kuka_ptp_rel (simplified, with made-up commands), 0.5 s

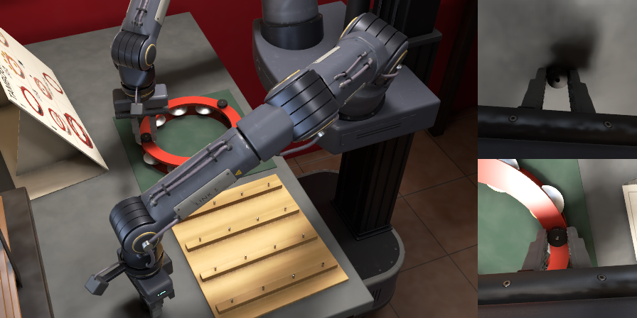R joints -26 61 2 80 -26 51 -33, 499 41 856, 0 0 -100, 98 -20 0, 23. L joints 31 63 21 50 -41 66 8, 603 431 813, 0 -1 -100, 24 -97 0, 26. Torso joints 528. Camera 681 1041 1766, -27 -66 -70, -93 37 0

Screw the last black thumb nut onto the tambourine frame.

R: GRIP(0.2)
L: PTP_REL {A1 -0.61, A2 -2.29, A3 0.21, A4 0.25, A5 0.78, A6 2.08, A7 -0.19}
L: GRIP(0.0)
